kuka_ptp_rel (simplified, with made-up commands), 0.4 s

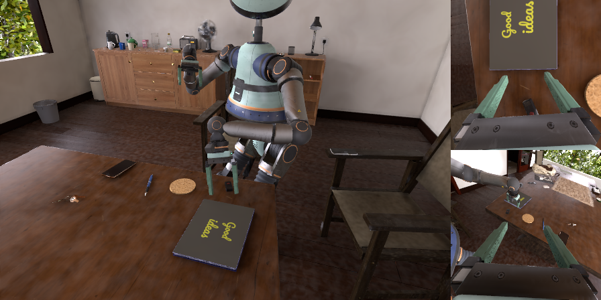R joints 37 33 -18 139 -104 79 -5, 365 -38 313, 33 83 -45, 94 -32 11, 80. L joints 31 52 -38 103 -149 104 76, 438 416 44, 13 45 -88, 75 -63 -21, 80. Torso joints 342. Camera 789 1082 608, -42 -78 -47, -88 47 0

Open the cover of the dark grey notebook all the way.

R: PTP_REL {A1 -0.06, A2 0.02, A3 0.01, A4 0.02, A5 -0.01, A6 -0.03, A7 -0.03}
L: PTP_REL {A1 1.74, A2 1.35, A3 -4.20, A4 -0.71, A5 1.50, A6 -2.45, A7 1.80}
